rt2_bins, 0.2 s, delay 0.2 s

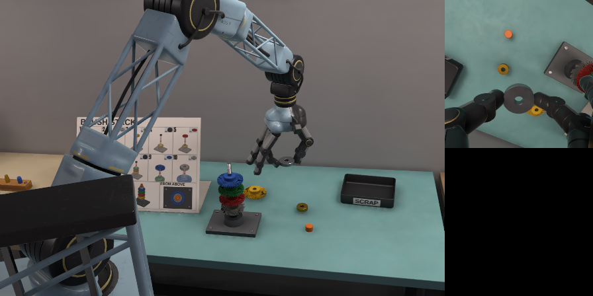R 534 -560 193, 0 1 -100, -2 100 1, 39, tips 0 -33 175, 30 95 176, 0 30 178, -30 102 174. Camera -808 -191 975, 88 -12 -47, -18 -98 -8

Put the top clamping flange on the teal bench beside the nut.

0 129 118 92 128 128 128 213 128 120 130 128 128 128 128 140 132 128 125 131
